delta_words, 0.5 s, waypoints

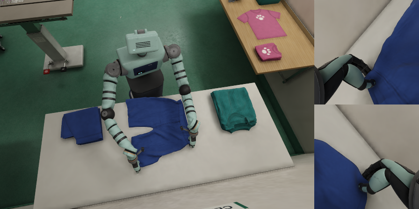R -136 1134 -20, 0 100 2, 23 2 -97, 19, tips 12 23 104, 18 54 105, 4 54 105. L 247 1134 146, -1 100 2, -17 -2 99, 21, tips 12 -20 104, 17 -55 105, 3 -53 105. Base. Camera 1147, 0 93 37, 100 0 0

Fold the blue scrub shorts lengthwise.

R left 1 down 6 away 4 tipaway 0 close 14t501506501i500490500m500491500 L left 1 down 4 away 3 tipaway 0 close 14t501494500i500507500m500509500 B500500500
